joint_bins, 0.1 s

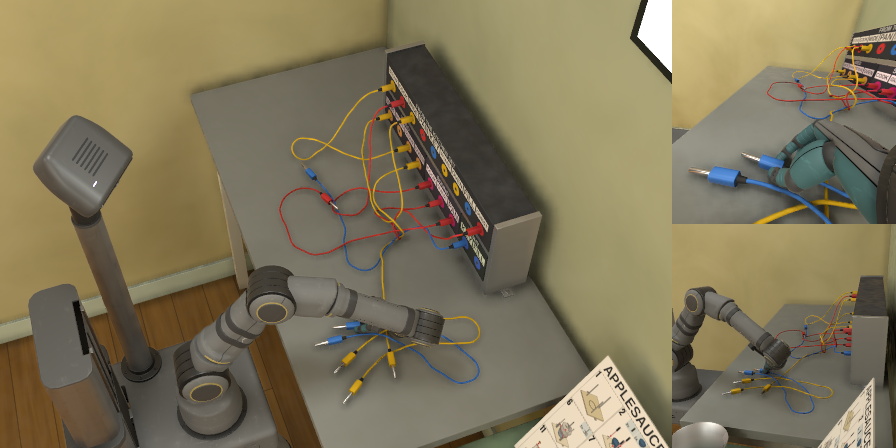R joints 5 30 -13 90 43 99 -85, 401 21 12, -59 19 -78, 31 95 -1, 2, tips 13 29 104, 13 50 105, 6 37 60. Torso joints 390. Base. Camera 36 -935 1580, 20 61 -77, 94 -34 -2

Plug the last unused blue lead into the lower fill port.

128 124 127 129 129 128 132 0 128 128 128 128 127 128 128 128 128 128 128 128 128
